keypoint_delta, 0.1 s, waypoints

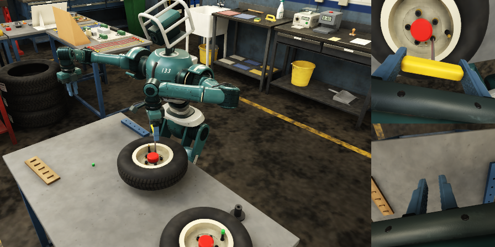R -577 679 1394, 0 100 -1, 65 0 76, 20. L -129 702 1063, -1 100 0, -28 0 96, 84. Base. Camera 922, 0 53 85, 100 -1 0

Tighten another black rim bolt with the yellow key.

R500500499497500497503500504 L499491500498499489506499511 B500500500
